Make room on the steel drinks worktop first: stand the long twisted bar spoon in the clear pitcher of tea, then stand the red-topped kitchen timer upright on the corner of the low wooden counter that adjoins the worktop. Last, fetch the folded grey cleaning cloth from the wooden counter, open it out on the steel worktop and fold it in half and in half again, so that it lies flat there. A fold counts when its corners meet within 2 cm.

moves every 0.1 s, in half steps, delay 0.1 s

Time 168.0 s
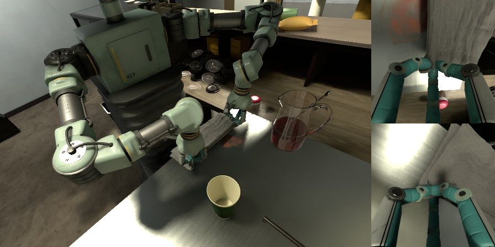C542 R486639347493600507571500571002t500491642i504499642m490508645e427576312 L535638392493600507403492523002t500511644i513496644m498499646e570559447

R553528441488500488500 L554528445488500488500
R550526445488500488500 L551526447488500488500
R535518460 L537518461
Ri475489480
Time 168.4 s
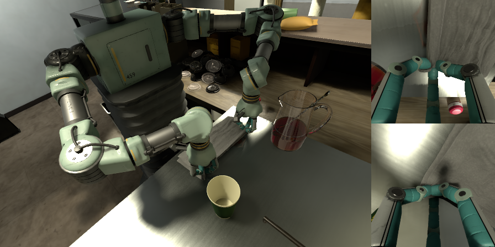C542 R495643338499600501571500571002t500491642i505499642m490508645e429577313 L544643383499600501403499523002t500511644i513496644m498499646e570560444

R505502491
hold
R497498499499500498500
hold
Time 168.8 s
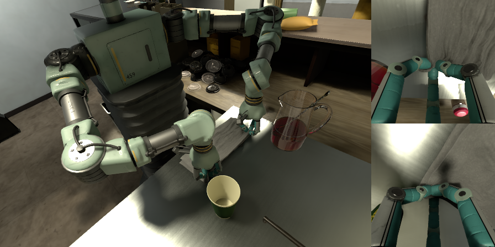C542 R496644337500600500571500570002t500491642i504500642m490508645e430578313 L545643382500600500403500523002t500511644i513496644m498499646e570561444

Rt500514491i479491483m525484479 Lt500481488i474511481m526515475
Rt500500498i495500495m510492491 Lt500496496i488503493m508505491
Rt500484504i515512504m491503500 Lt500513501i507492501m484491500
Rt500479504i522516505m484508501 Lt500519502i514488502m476486501
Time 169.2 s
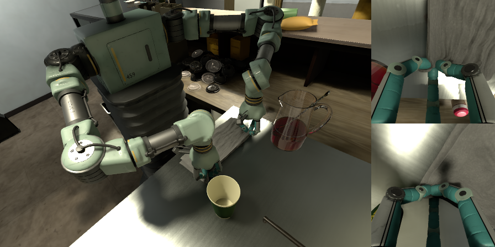C542 R496644337500600500571500570006t500488642i506500641m489509644e429578313 L545643382500600500403500523007t500515644i513495643m496497645e570561444

Rt500478504i525518506m481508502 Lt500520503i516487503m473485501
Rt500483502i516510503m486507502 Lt500512502m483490502
Rt500489501i506504501m495503501 Lt500504501i505497501m493496501
Rt500498500 Lt500499500i500500501m500500501
